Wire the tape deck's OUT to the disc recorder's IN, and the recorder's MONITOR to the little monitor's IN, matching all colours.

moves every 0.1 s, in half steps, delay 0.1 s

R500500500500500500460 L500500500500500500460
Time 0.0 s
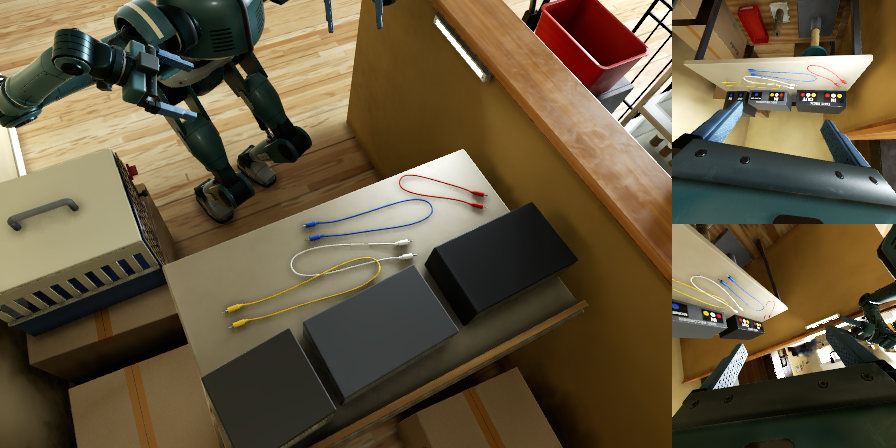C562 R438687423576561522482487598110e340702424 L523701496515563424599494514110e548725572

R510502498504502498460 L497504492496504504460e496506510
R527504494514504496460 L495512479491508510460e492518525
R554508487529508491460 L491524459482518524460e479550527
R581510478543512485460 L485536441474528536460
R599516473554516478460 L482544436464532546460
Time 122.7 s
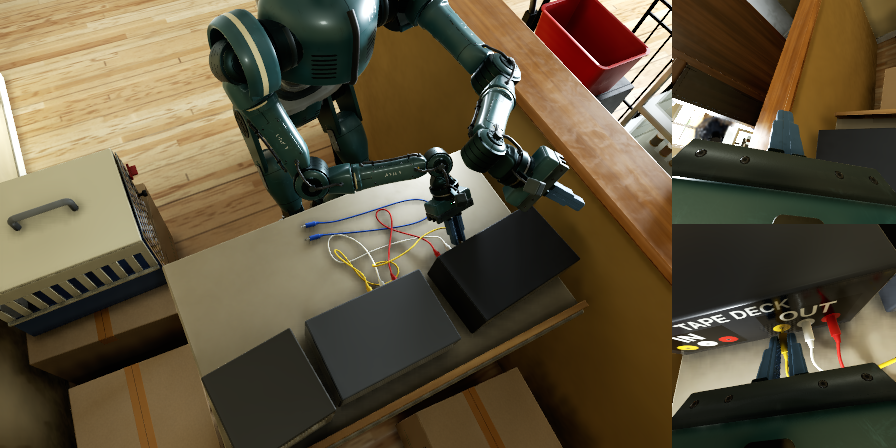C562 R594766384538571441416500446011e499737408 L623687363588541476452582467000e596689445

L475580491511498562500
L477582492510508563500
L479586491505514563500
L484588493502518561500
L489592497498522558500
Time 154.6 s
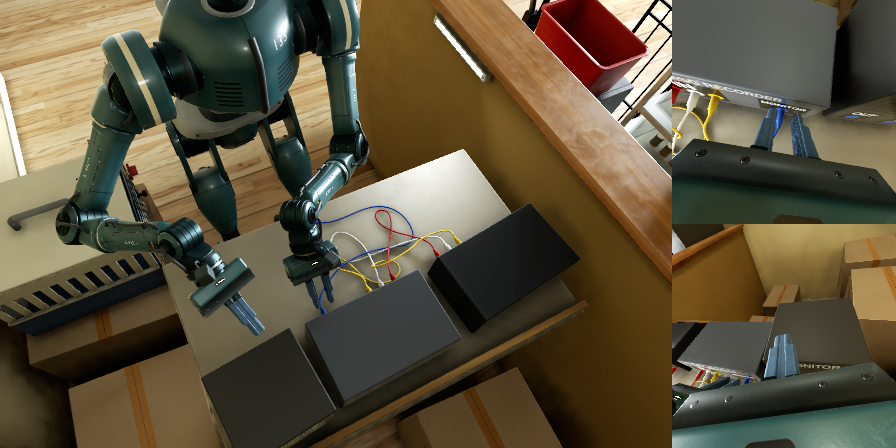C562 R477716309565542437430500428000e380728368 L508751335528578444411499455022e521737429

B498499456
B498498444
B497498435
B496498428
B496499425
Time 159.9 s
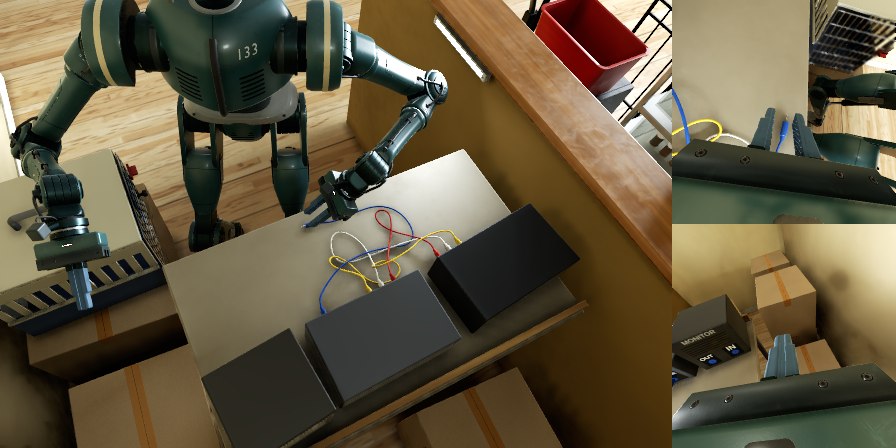C562 R400716318527542413405500470000e342728416 L501759394439577482469498595026e571718470

L513508519
hold
hold
hold
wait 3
L496514500
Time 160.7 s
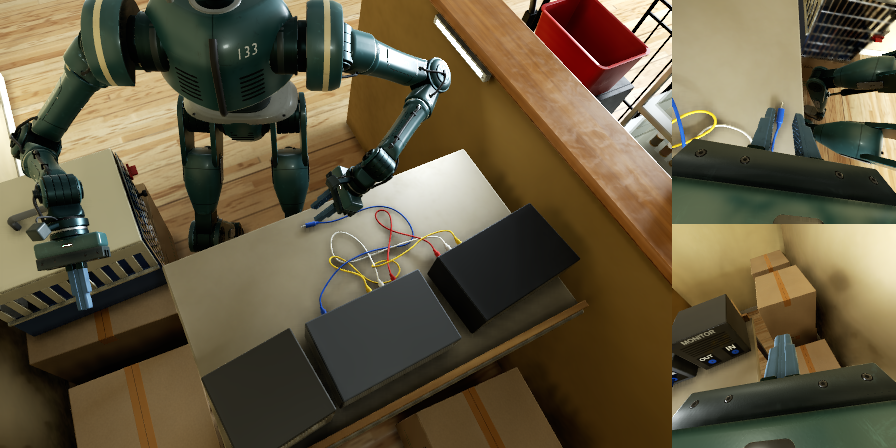C562 R400716318527542413405500470000e342728416 L502760397438577483473500596026e571716473

L490530498498496499500
L485544495498494499500
L485548495500494500500
L491544496
L496534498
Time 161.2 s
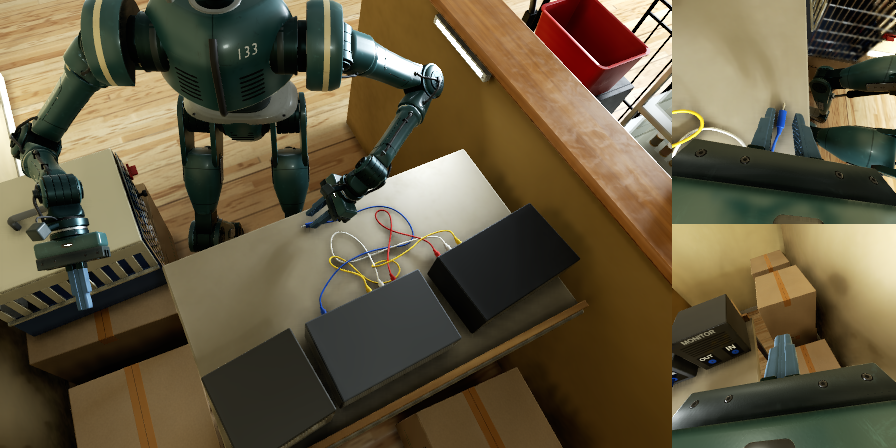C562 R400716318527542413405500470000e342728416 L499770396439577480469500595026e567722473

L500522500
L500512500
hold
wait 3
L502502501500500500475
hold
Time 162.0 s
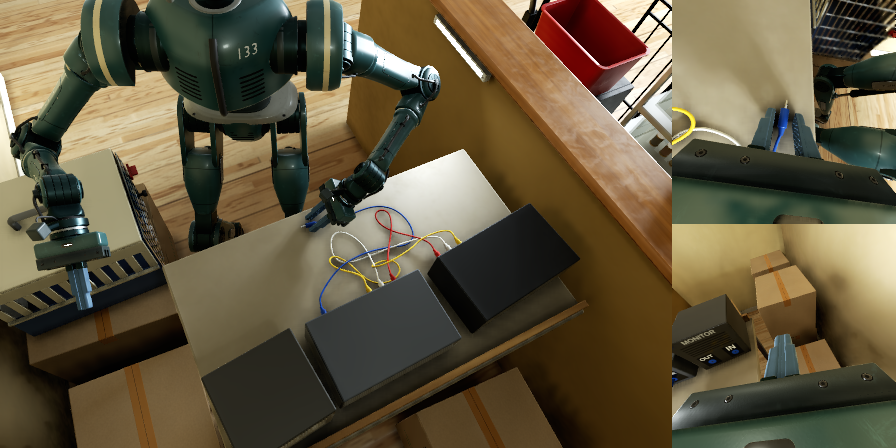C562 R400716318527542413405500470000e342728416 L499773395439576480469500595026e567723474

L500500500
L499500502
hold
hold
L501498498503498499500
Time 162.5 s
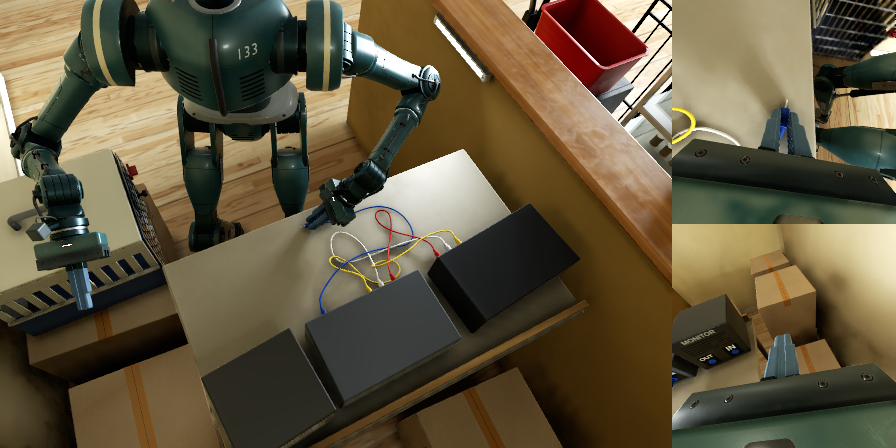C562 R400716318527542413405500470000e342728416 L499773395439576480469500595011e567723474

L501488489506494501500
L497476477512490503500
L494456455521482507500
L491440439529472509500
L485434427534464507500
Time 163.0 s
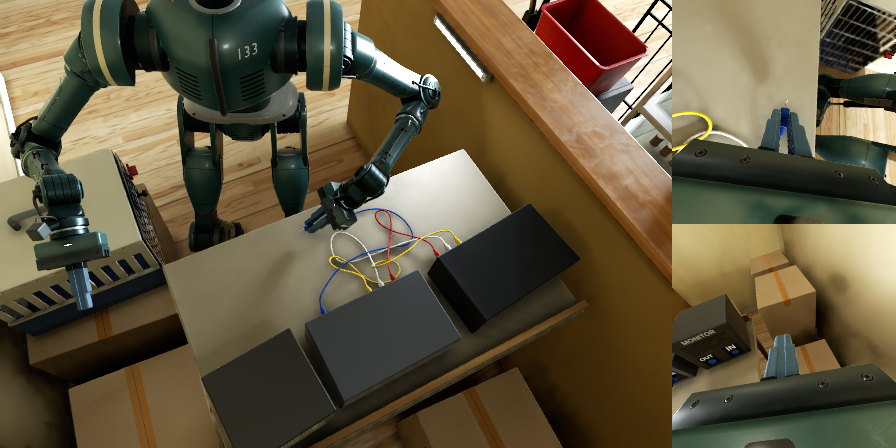C562 R400716318527542413404500470000e342728416 L498764387438577483457485589011e567726463

L479436422536460503500
L474442418534458498500e467534384
L469450413531456494500e456530379
L464460415527454490500e448522379
L460466414524452487500e439512380
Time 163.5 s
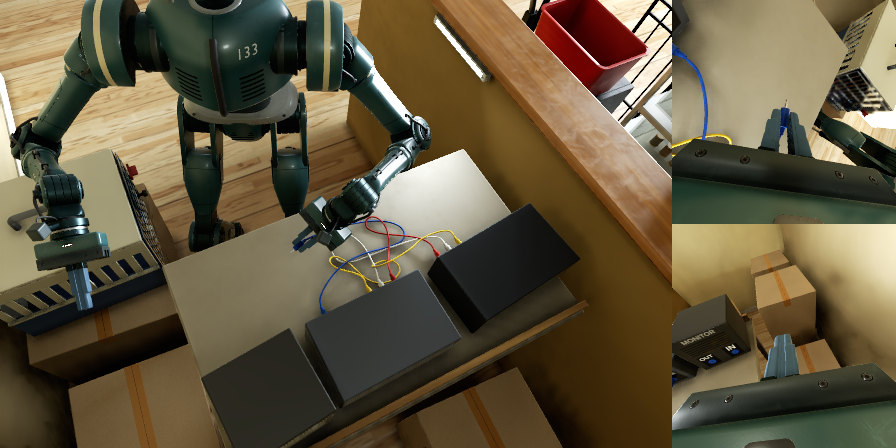C562 R400716318527542413404500470000e342728416 L491750365447583484427464558011e557734433

L457474416518450484500
L456482418514450480500
L455490420508450477500
L456496423505450476500
L457502425498450475500
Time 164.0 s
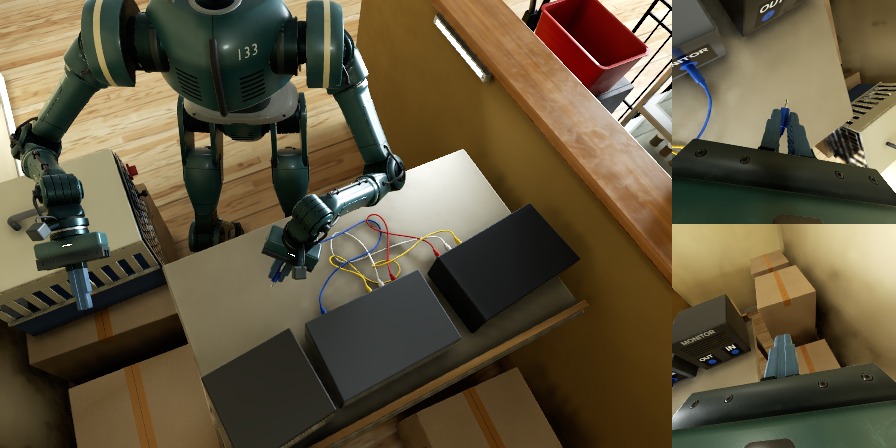C562 R400716318527542413404500470000e342728416 L480746344472593476404475515011e538733406

L456508427494450475500
L460512429487452474500
L462516430483454475500
L464522431478456477500
L467526432472458479500
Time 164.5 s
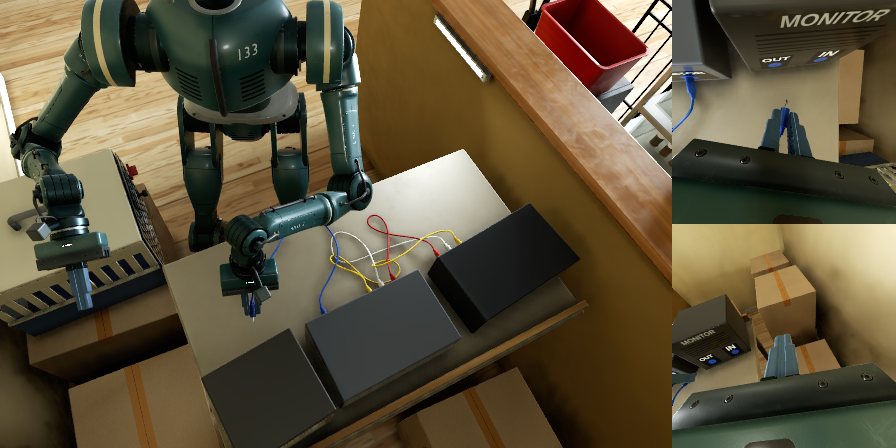C562 R400716318527542413404500470000e342728416 L469749325508592461404496473011e517728393

L470528436470462480500
L474524442469466481500
L481520456475476488500
L489516471484484493500
L495512487491492496500
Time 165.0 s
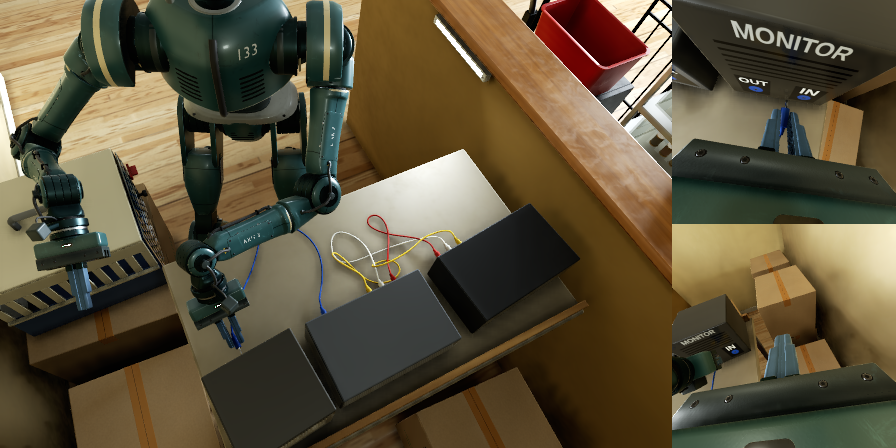C562 R400716318527542413404500470000e342728416 L463755312533578446414501448011e501724389

hold
L500502500
hold
hold
hold
hold
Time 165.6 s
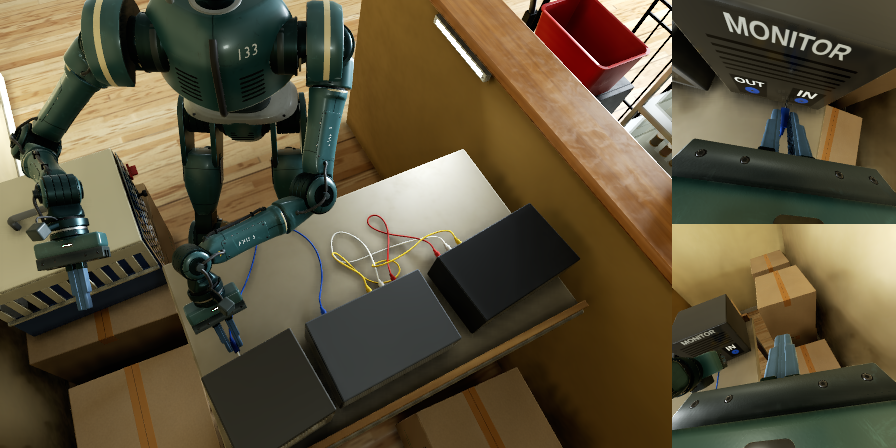C562 R400716318527542413405500470000e342728416 L463755311534577445415500447011e501724390

L494506493502500501500
L485514484
L479522475
L476530471499498502500
L484534477
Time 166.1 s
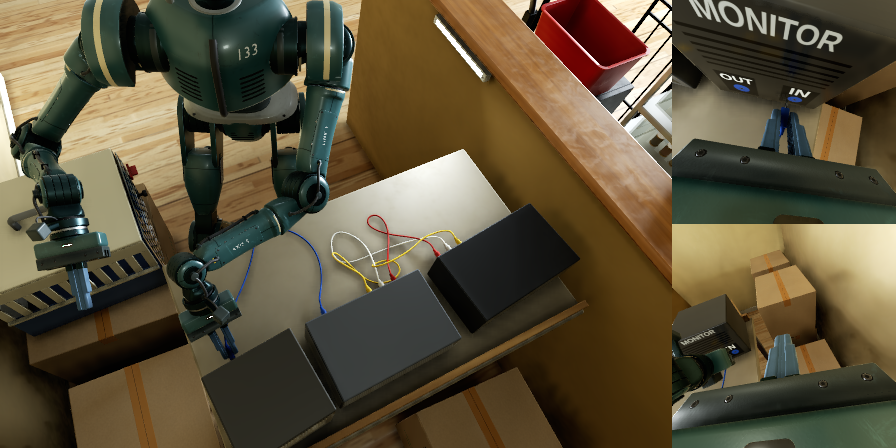C562 R400716318527542413404500470000e342728416 L459760307534577446415500447011e494721389

L492534483
L502526486
L505514489
L508506488
L508502488
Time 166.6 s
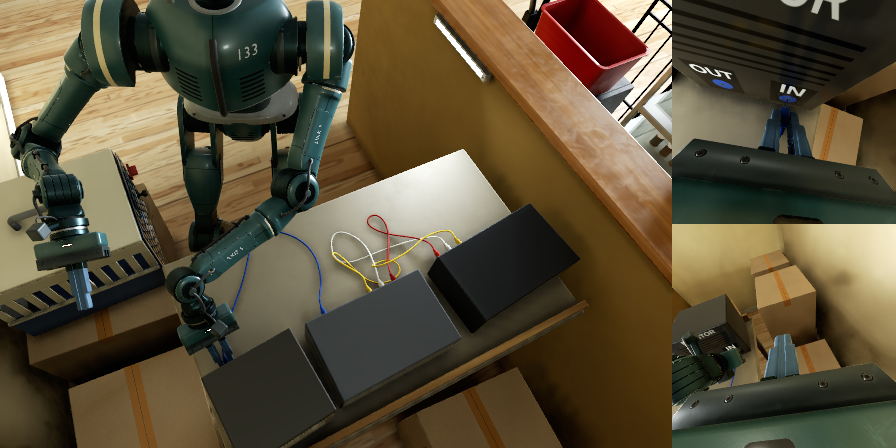C562 R400716318527542413405500470000e342728416 L459766303534577446416500446011e490720388

L507500490
L506500492
L505502494
hold
hold
R513496491503494497500
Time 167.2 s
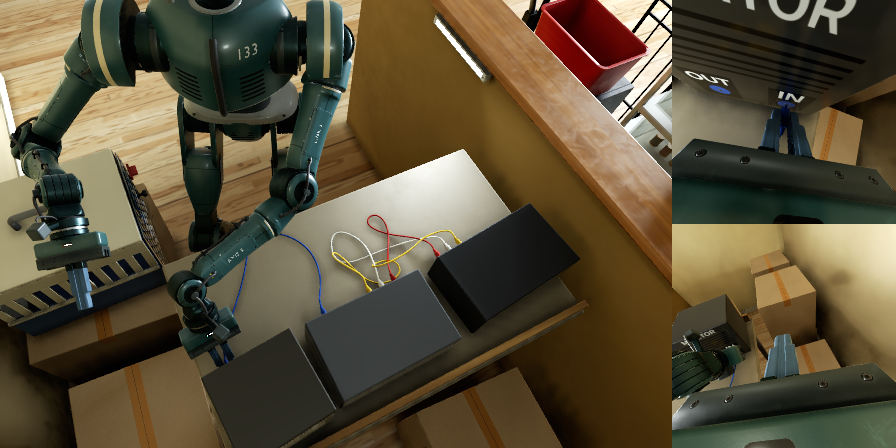C562 R400716318527542413405500470000e342728416 L460765301534577446416500447011e490719388

R529490480510488493500
R550480468519482491500
R566474457527478488500
R579468453531478490500
R585470453534482493500
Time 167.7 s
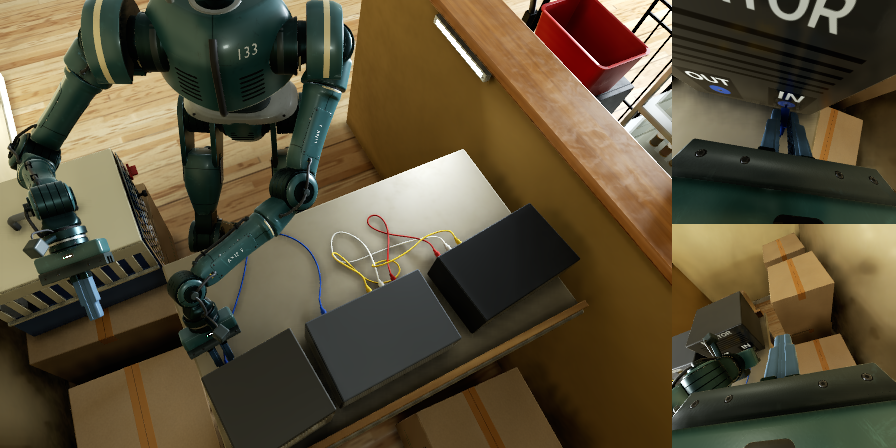C562 R411711310542552425410512458000e351722398 L460765301534577446416500446011e490719388

R590472458536490499500
R591476460533496504500
R591480465529504509500
R591486465525510512500
R593492465520514514500
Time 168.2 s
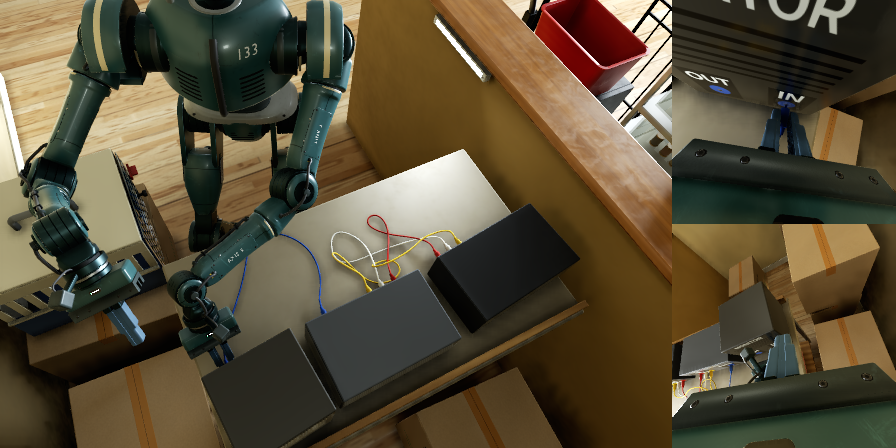C562 R435705300543572445411523460000e375706376 L460765301534577446416500446011e490719388

R593500465513516515500
R590512466506518516500
R588524466498520514500
R580540464490518513500
R571556464483514512500
